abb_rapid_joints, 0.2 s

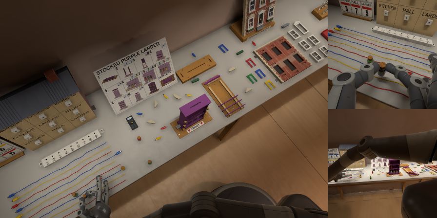R joints -34 86 41 51 72 -67 38, 748 576 87, 88 7 -47, 10 -99 5, 11, tips 0 -18 176, 30 105 171, 0 16 178, -30 106 170. Torso joints 842. Base. Camera 464 342 1300, 28 -26 -92, -68 -74 0
MoveAbsJ [-34.3,85.6,40.6,51.4,71.7,-67.1,38.5], vmax, fine, tool0;
g_MoveTo 11.4;
Set_thumb [0.0,-18.3,175.9];
Set_index [30.3,105.3,171.1];
Set_middle [0.0,16.4,177.8];
Set_ring [-30.3,106.0,170.4];
Set_torso [842.4];
Set_base [0.0,0.0,0.0];

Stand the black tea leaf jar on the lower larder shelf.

MoveAbsJ [-32.3,83.3,40.0,56.9,71.4,-68.7,41.9], vmax, fine, tool0;
g_MoveTo 0.0;
Set_thumb [0.0,-14.7,174.8];
Set_index [30.3,105.1,171.1];
Set_middle [0.0,10.4,175.8];
Set_ring [-30.3,105.6,170.6];
Set_base [-0.3,0.0,0.0];
